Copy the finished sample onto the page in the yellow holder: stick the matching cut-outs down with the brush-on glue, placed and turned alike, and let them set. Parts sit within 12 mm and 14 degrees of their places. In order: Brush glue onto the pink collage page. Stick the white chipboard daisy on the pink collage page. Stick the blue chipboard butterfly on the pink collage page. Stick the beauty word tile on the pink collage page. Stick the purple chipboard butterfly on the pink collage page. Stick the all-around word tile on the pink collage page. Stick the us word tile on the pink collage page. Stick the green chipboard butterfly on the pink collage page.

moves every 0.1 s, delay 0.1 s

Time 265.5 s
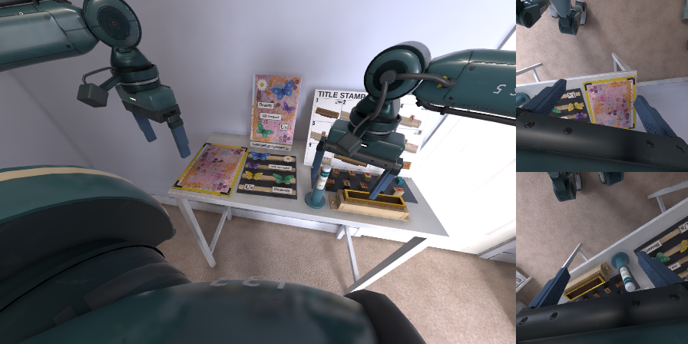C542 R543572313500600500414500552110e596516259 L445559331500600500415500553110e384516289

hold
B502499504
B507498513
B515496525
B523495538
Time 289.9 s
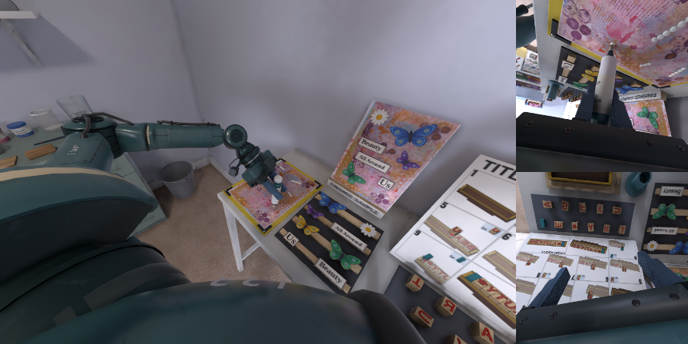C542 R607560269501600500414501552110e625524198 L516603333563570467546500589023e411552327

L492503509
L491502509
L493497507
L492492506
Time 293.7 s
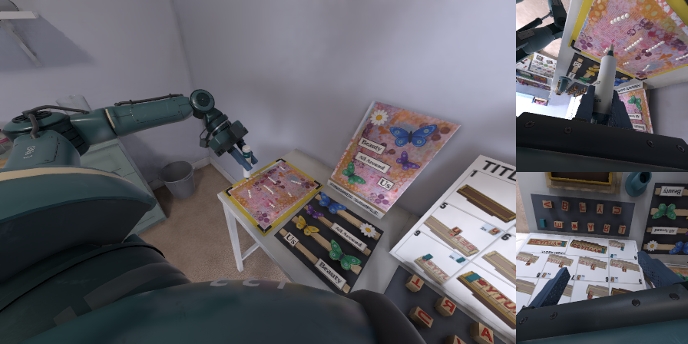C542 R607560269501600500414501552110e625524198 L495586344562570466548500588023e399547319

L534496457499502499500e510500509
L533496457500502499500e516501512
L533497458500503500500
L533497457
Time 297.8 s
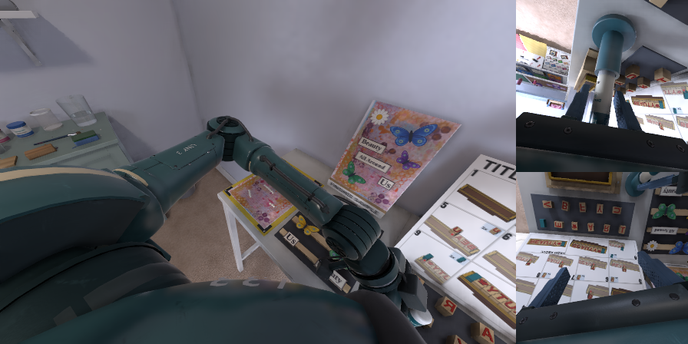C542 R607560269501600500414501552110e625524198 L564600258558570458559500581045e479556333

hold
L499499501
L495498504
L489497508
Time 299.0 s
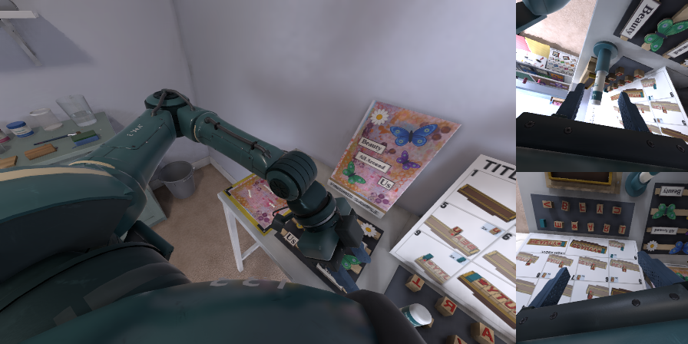C542 R607560269500600500414501552110e625524198 L542585274558569458559499581055e447543339

L494494504
L499498502
L500500501500499500500
hold
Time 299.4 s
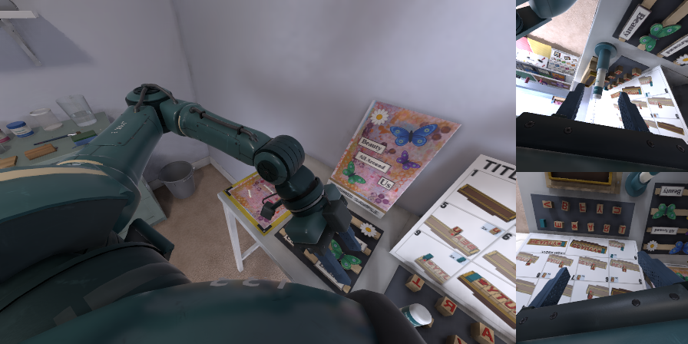C542 R607560269501600500414501552110e625524198 L538581277558570457559500580055e442541339

hold
L504502503501501502500
L508506507503501503500e512495501
L516511513506502506500e522492502
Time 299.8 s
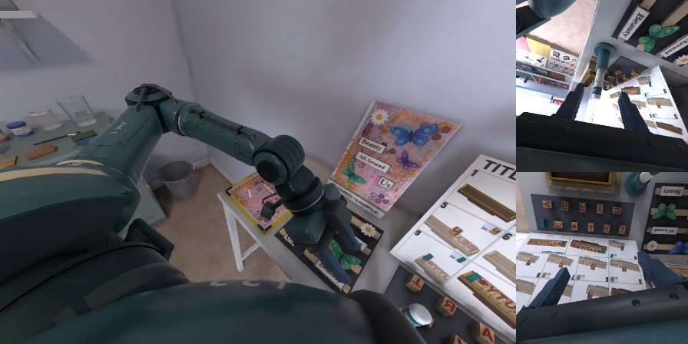C542 R607560269501600500414501552110e625524198 L539582277558570458559500581055e443541339

L522515519508503509500e533493501
L527519524510503512500e539492500
L530521527512503513500
L531522528513504513500
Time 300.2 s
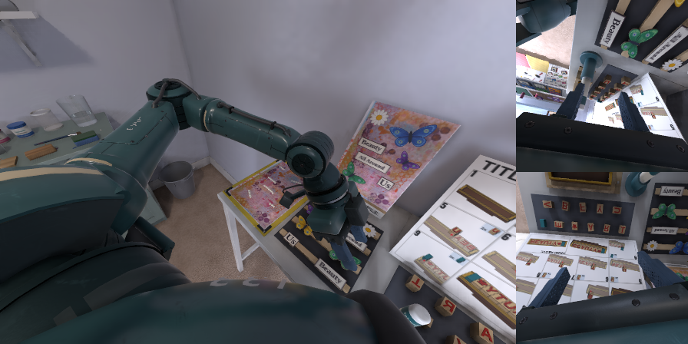C542 R607560269501600500414501552110e625524198 L547588285547581464562499578055e455538339

L532521529513504513500
L531521529512504513500
L531521530513504513500e549495483
L531521530513503513500
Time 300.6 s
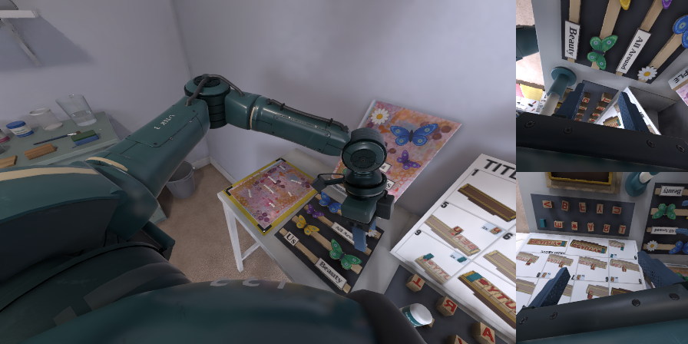C542 R607560269501600500414501552110e625524198 L560596297527593477567499574055e476536336

L532519530513503513500
L529518527512503512500
L525515523510503509500
L518511517508502506500
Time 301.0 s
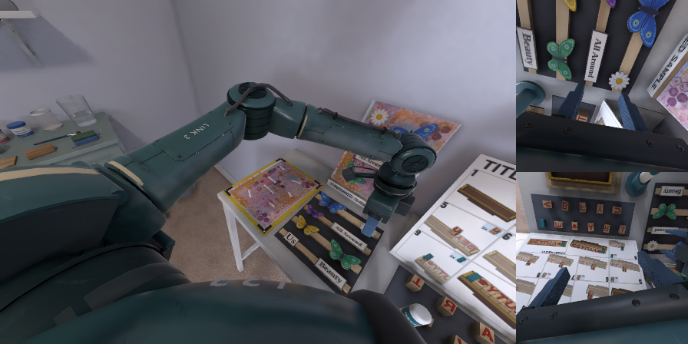C542 R607560269501600500414501552110e625524198 L573605309507599492571500570055e496537325

L511507511505501504500
L505503506503501502500
hold
hold
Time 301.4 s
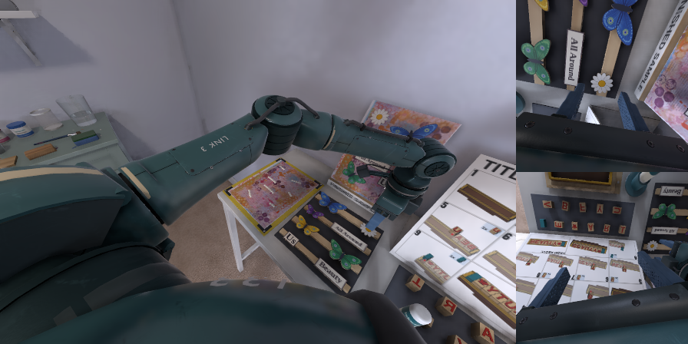C542 R607560269501600500414501552110e625524198 L578608314500600499573501568055e505540319

hold
L500504500
L501509499
L501515499500499500500
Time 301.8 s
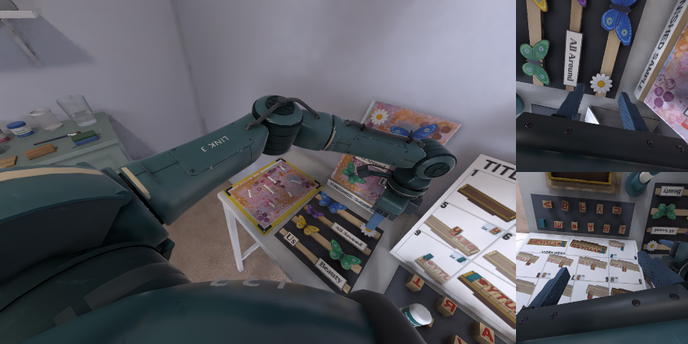C542 R607560269501600500414501552110e625524198 L578609314500600500573500568055e505540319

L501518499e502506498
L501519499
L501518499
L501515499
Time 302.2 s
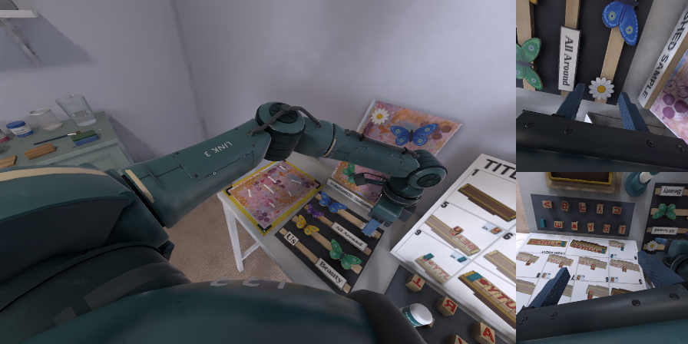C542 R607560269501600500414501552110e625524198 L579615314500600500573500569055e506543318

L501511499500499499500
hold
L500502500500500500500
hold
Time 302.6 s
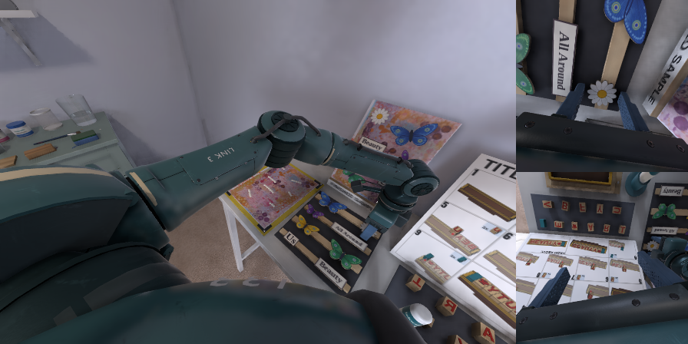C542 R607559269501600500414501552110e625524198 L579620313501600500572500569055e506546317

L500500500500500500484
hold
hold
hold
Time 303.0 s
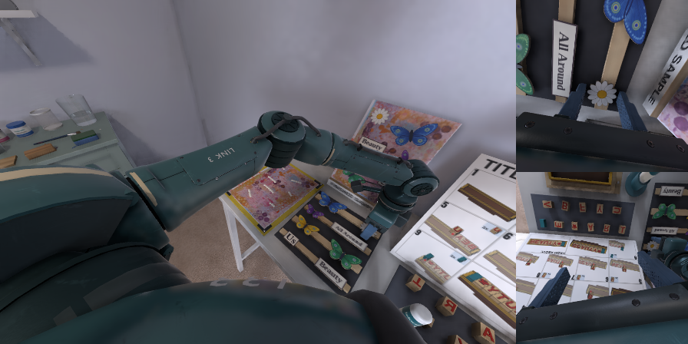C542 R607560269501600500414501552110e625524198 L579620313500600500572500569046e506546317

hold
hold
L500498500500500500493
L500495500500500500504
L500489500
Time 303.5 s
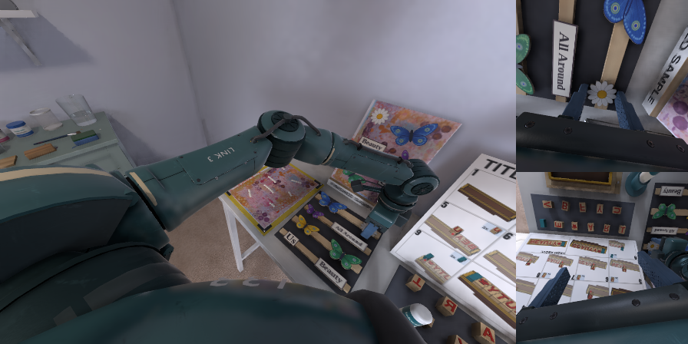C542 R607560269501600500414501552110e625524198 L579620313500600500572500569045e506546317

L500483500
L500482500
L500487500
L499493500
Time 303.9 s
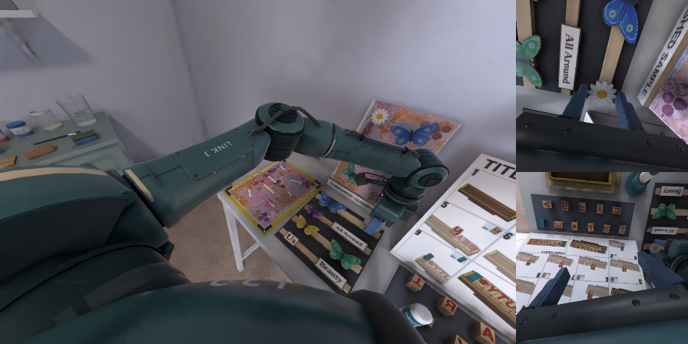C542 R607560269501600500414501552110e625524198 L579613313501600500572499569045e506542318

hold
L500499500
hold
hold
L496500504
